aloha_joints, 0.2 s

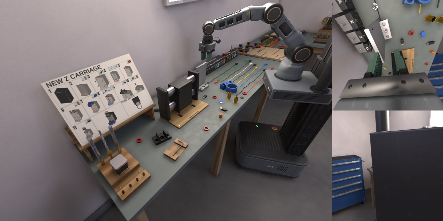R joints -10 38 67 0 74 -49, 608 97 243, 0 0 -100, -85 52 0, 32. Torso joints 479. Base. Camera 520 1195 637, 28 -74 -61, -95 -30 -8
[-0.174, 0.667, 1.176, 0.001, 1.297, -0.849, 0.34, 0.479, 0.000, 0.000, 0.000]

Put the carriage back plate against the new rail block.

[-0.137, 0.768, 1.065, 0.002, 1.299, -0.965, 0.34, 0.480, 0.000, 0.000, 0.000]
